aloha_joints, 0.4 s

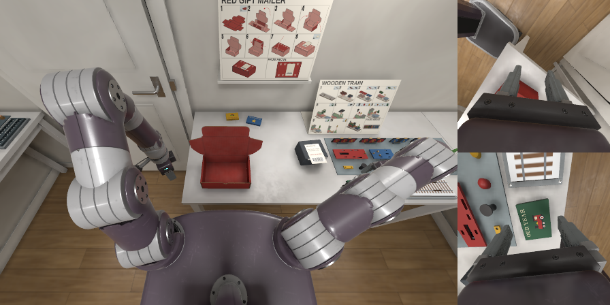R joints 61 71 -7 71 0 41 -157, 326 -660 71, 3 -6 -100, -99 -12 -2, 93. L joints 13 18 23 123 1 16 -73, 340 250 147, 0 0 -100, 87 50 0, 50. Torso joints 750. Base. Head 0 57. Camera 12 -2 812, 54 0 -84, 0 -100 0
[0.224, 0.316, 0.398, 2.154, 0.011, 0.277, -1.281, 0.53, 1.056, 1.243, -0.120, 1.234, -0.001, 0.714, -2.749, 0.99, 0.750, 0.000, 0.000, 0.000, -0.001, 1.000]

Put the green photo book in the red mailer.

[0.226, 0.317, 0.398, 2.153, 0.010, 0.277, -1.282, 0.53, 1.059, 1.267, -0.117, 1.215, 0.001, 0.727, -2.762, 0.99, 0.750, 0.000, 0.000, 0.000, 0.000, 1.000]
